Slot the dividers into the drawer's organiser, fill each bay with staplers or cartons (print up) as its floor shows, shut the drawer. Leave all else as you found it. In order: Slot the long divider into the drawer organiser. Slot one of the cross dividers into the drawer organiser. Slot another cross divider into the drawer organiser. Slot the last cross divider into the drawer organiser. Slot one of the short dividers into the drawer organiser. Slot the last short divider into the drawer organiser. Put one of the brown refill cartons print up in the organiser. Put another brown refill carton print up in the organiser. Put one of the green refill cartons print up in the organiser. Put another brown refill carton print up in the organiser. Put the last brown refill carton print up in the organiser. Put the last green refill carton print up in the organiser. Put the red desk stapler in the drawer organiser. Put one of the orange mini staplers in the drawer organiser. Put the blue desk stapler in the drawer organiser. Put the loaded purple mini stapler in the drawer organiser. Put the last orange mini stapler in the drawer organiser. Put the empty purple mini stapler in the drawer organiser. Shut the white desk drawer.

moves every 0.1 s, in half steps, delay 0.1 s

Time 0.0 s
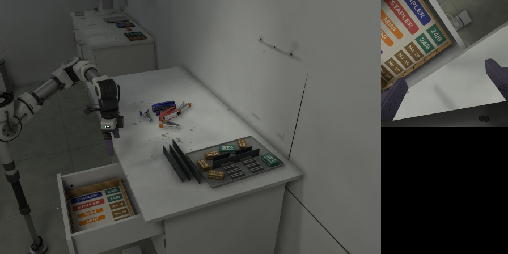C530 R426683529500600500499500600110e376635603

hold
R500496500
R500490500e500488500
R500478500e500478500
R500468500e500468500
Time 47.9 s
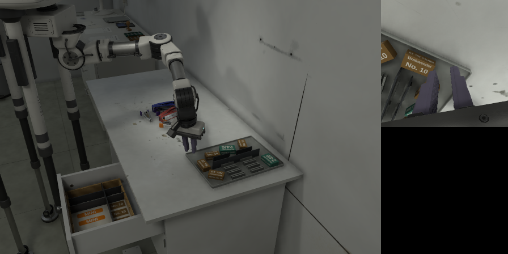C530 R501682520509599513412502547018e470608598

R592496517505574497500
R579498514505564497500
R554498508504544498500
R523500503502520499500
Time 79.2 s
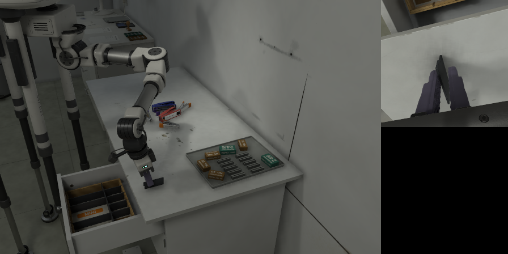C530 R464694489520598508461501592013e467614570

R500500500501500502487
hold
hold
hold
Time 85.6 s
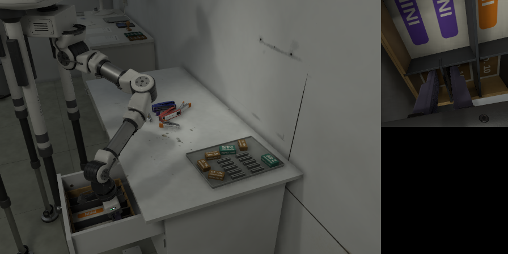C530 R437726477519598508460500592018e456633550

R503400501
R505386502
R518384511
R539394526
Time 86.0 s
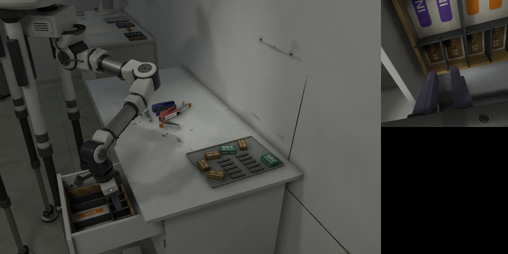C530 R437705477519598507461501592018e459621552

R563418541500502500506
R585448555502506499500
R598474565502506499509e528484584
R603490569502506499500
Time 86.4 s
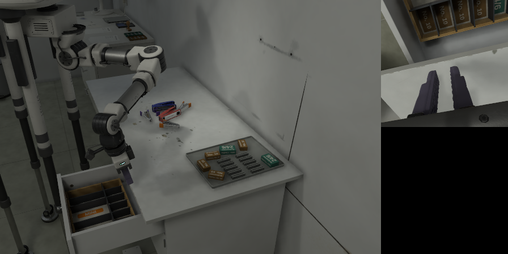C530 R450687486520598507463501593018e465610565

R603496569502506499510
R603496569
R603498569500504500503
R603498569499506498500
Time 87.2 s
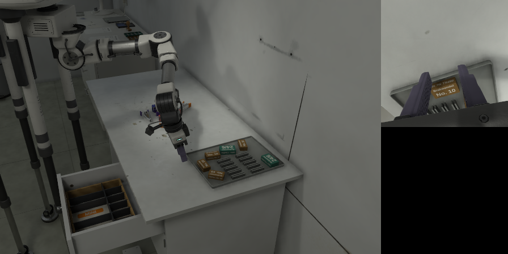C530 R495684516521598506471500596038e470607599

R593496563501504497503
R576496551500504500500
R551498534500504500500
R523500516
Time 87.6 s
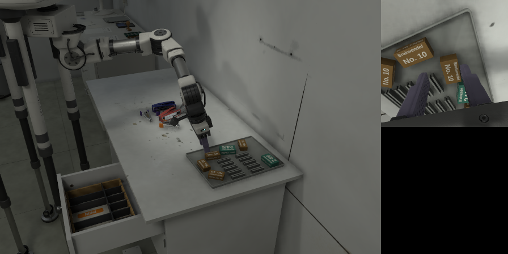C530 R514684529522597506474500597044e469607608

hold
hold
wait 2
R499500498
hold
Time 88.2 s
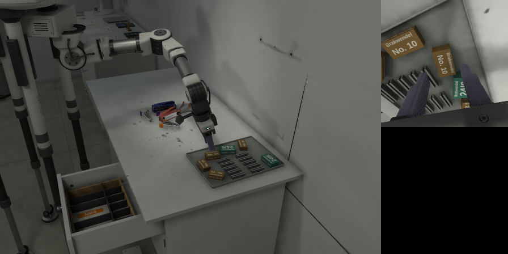C530 R517684531522597506475500597044e469607609

R499500498
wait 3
R497514499503500483500
R496528500508500470500
R493534499510500469500
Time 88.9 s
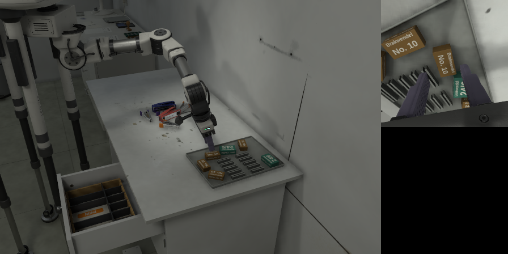C530 R517685531527596507475500597044e469607608

R495532498506500475500e503512488
R497532499502500486500
R501528502
R501516502
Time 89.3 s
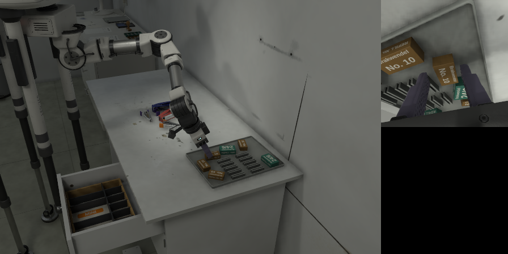C530 R516692531544589511474500597044e469608606

hold
hold
R500500500500500500482
R500502500
hold
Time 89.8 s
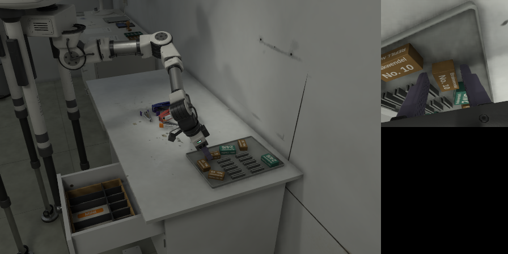C530 R516694531544589511475500597044e469609606

hold
hold
hold
hold
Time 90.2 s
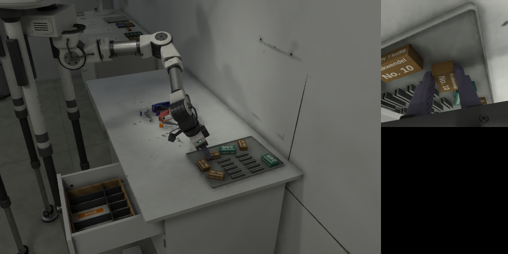C530 R516694531544589511475500597029e469610606

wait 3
R497478499
R491454495
R458446486500498504500
R423456476498496510500
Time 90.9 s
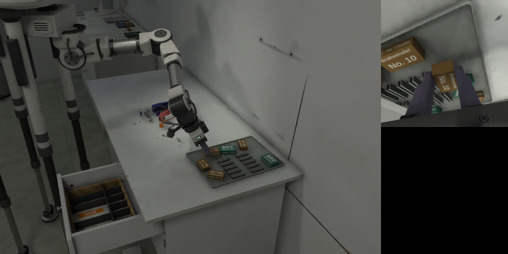C530 R514688530544589511474500597029e469607606

R396472466495496513500
R383486461492494517500
R377496462493494519500
R376498460495494518500
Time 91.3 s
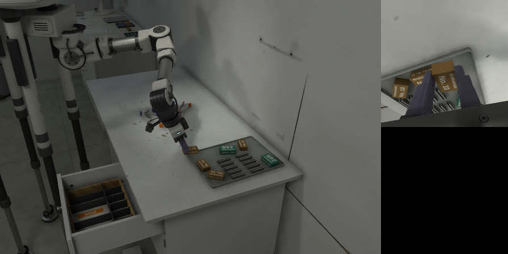C530 R491683523534594509471502596029e469603605

R375500459495494518500
R375498459493494519500
R376498460493494519500
R376498460495494518500e502524453
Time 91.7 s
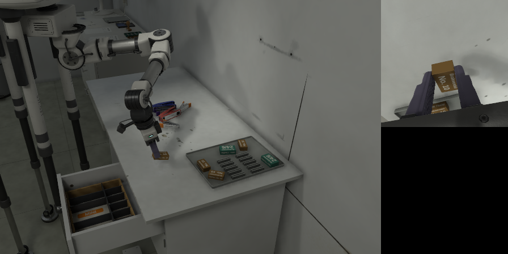C530 R464682514521598506466502594029e470605598

R376500460495494518500
R376502460493494519500
R379518463493494519500
R392540466493494519500
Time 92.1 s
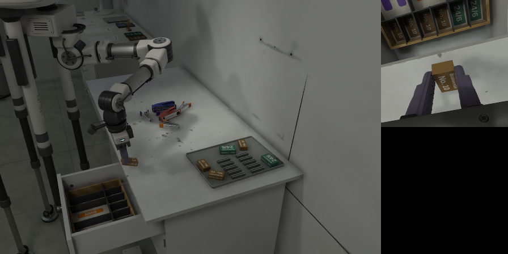C530 R438683506508600502462501592029e470610587

R426576477495496513500
R465602490
R496608500
R511596506
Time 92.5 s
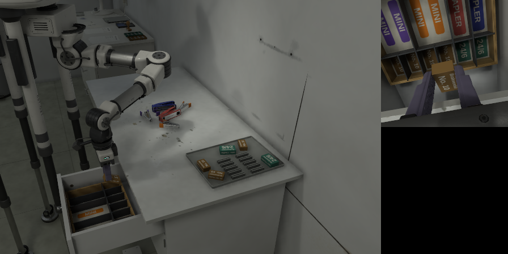C530 R424700502500600500460500591029e469621578

R514574507e496542506
R511552506e497534508
R505528502
hold
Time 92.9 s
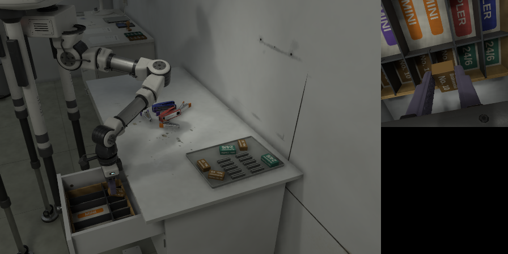C530 R427715503500600500460500591029e468630579

hold
hold
hold
R500516500499502498500
R498536501
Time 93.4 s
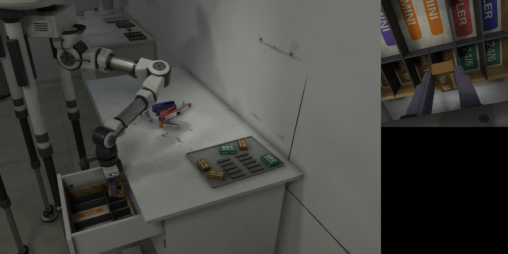C530 R427715503500600499460501592029e468631579

R498544501
R501538502502500499508
R500522500
R500508500
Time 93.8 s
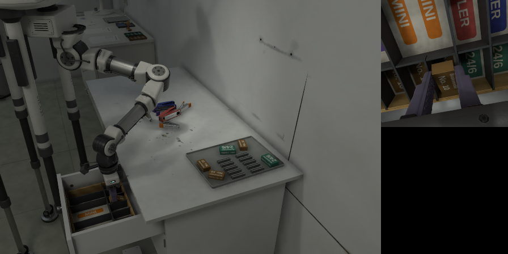C530 R427724503501600500461500592029e467635578

hold
R500500500
hold
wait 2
R500478500
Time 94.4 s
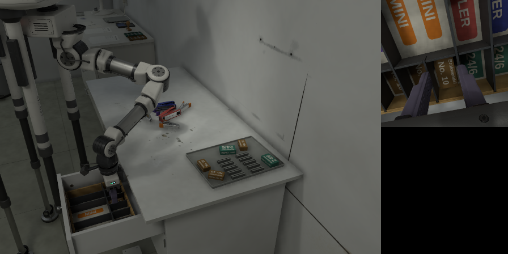C530 R427724503501600500461501592037e466635577

R500452500
R502426499
R502406499
R511390499
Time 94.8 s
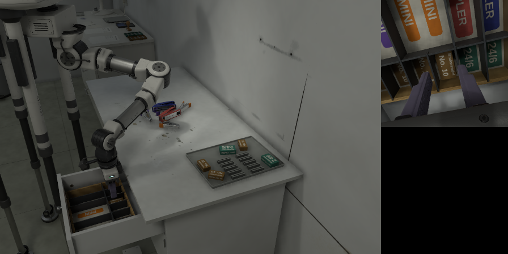C530 R427715503501600500461501592037e468630578

R527386501500502500500
R559402499500512496500e508444532
R592426499501522493500
R616456497501526493500
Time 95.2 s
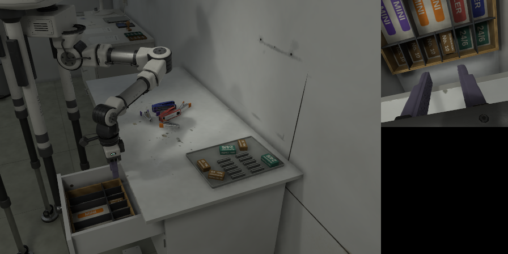C530 R433692503503600499464502593037e470616583

R627480499502526490500
R630494500502528490500
R630496500502528490500
R630496500500528491500
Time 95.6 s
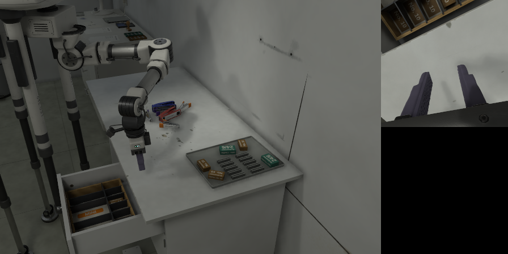C530 R459685503509600499484502599037e470611590

R629496498499528489500
R629496498501526488500
R629496498501526488500
R629496498499528489500
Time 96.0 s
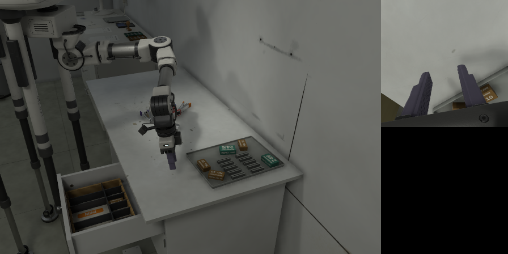C530 R487685502515599497504502600037e470610592

R625496499500528491500
R607496499500522491500
R582498497501518493500
R545500497
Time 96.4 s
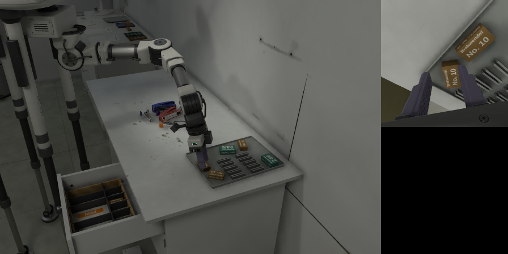C530 R513683502520598494523501597037e470612589

R514500498
R500500500499500498500
hold
hold
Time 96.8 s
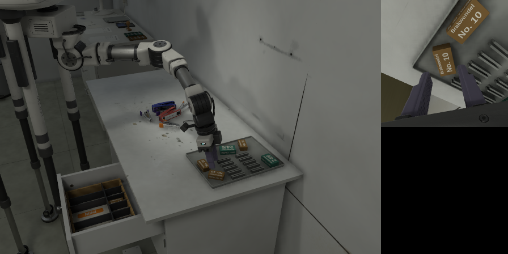C530 R519683502522597494527500596037e470612587

R497516499497500484500
R496530500492500468500
R494536501490500469500
R495534503493500475500
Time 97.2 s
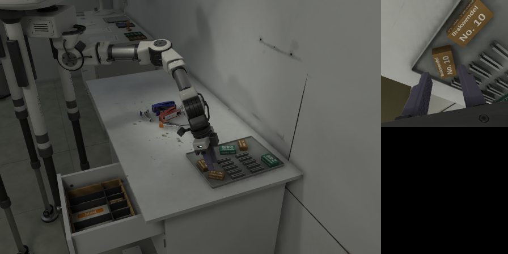C530 R519687502533594491527500596037e470612590

R496532502496500486500
R498528501
R500516500
hold
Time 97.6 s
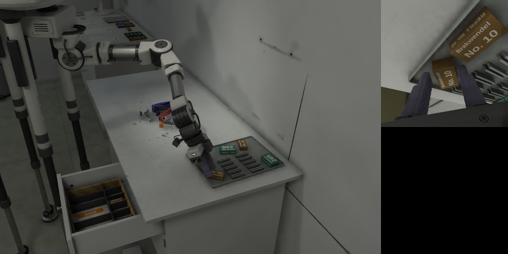C530 R518693503544589488527500596037e470614593

hold
R500500500499500498489
hold
hold
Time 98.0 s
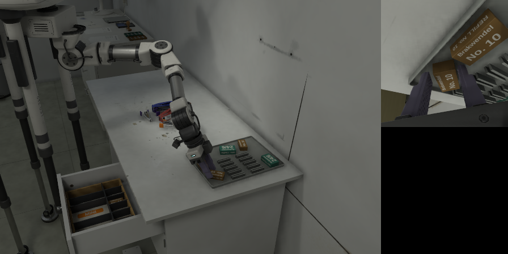C530 R518694502544589487527500596037e470615593

hold
hold
hold
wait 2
R500480500
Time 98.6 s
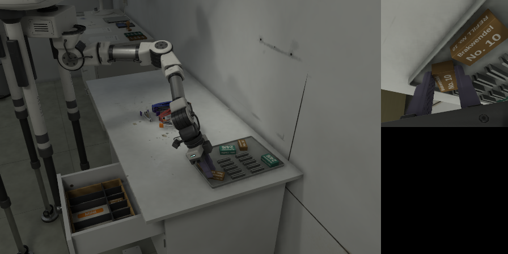C530 R518694502544589487527500596029e470615593

R493458499501500502500
R463448495500494504500
R425454491500488509500
R399470487500480513500
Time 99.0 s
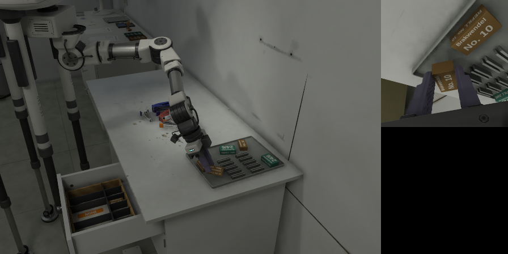C530 R515687502543590488525501597029e470610594

R382486484498474519500
R376496485498472521500
R376498485500472520500
R375500483499474518500
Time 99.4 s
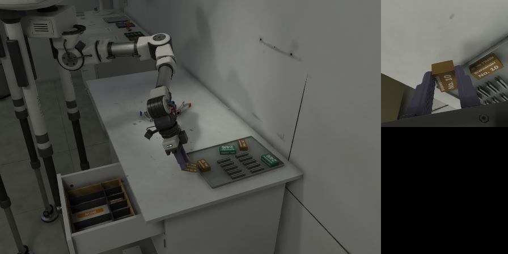C530 R491683499534594494508504600029e470607591

R375500483498474519500
R375500483498474519500
R376498485499474518500
R376498485499474518500e496520462
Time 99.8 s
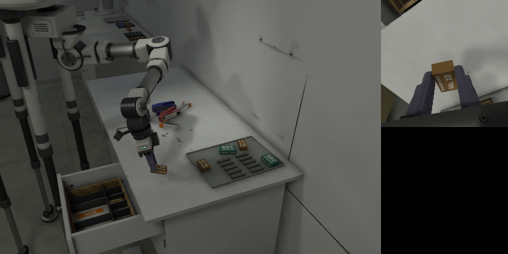C530 R464682496521598498488505599029e469608583

R378504484498474521500
R382524484498472521500
R396548489498472521500
R432580496500482513500
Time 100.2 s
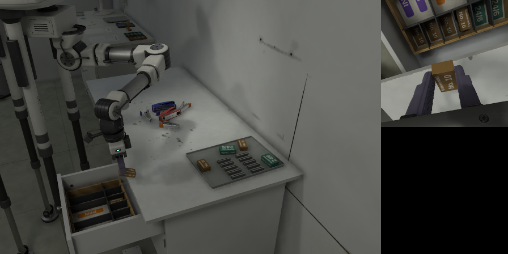C530 R438684492508600500468502595029e468613574

R472602502
R500602504
R511590506
R513568505
